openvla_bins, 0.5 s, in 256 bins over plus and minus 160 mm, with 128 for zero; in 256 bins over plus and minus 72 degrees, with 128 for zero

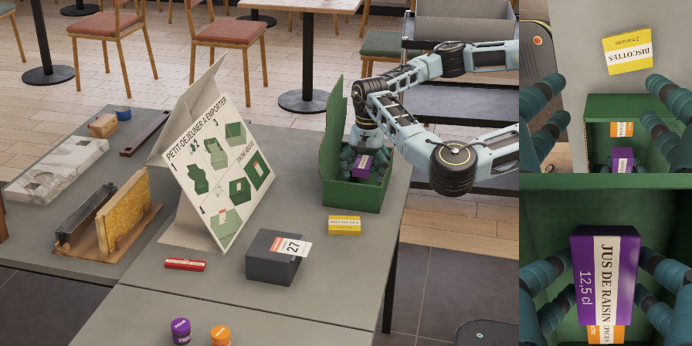R 307 -26 2006, 3 87 49, 95 12 -27, 42, tips 19 -29 130, 19 29 131, -19 29 131, -19 -30 131. L 265 -2 1722, 1 87 49, -95 -14 27, 64, tips 19 40 131, 19 -40 131, -19 -40 131, -19 40 131. Base. Camera 1018, -2 -87 -49

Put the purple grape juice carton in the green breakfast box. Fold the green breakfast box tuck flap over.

128 145 137 128 128 128 62 128 128 128 128 128 128 128 128 128 128 128 128 127 134 105 128 128 128 146 128 128 128 128 128 128 128 128 128 128 128 128 128 128 128
